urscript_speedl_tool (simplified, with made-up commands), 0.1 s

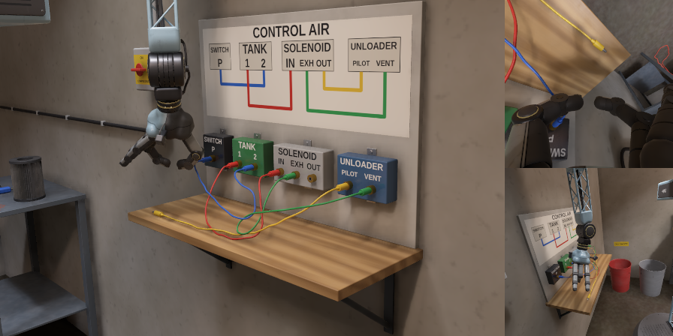R -217 308 1463, -5 92 39, -97 -13 18, 17, tips 0 -21 158, 30 125 157, 0 19 160, -30 124 158. Camera 433, -1 21 98, 100 3 0

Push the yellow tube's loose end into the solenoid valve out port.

speedl(in_tool([0.103, 0.054, 0.047, -0.15, 0.07, -1.06]), a=5)
rq_move(226)
set_thumb([0.000, 0.000, 0.000])
set_index([0.000, 0.000, 0.000])
set_middle([0.000, 0.000, 0.000])
set_ring([0.000, 0.000, 0.000])
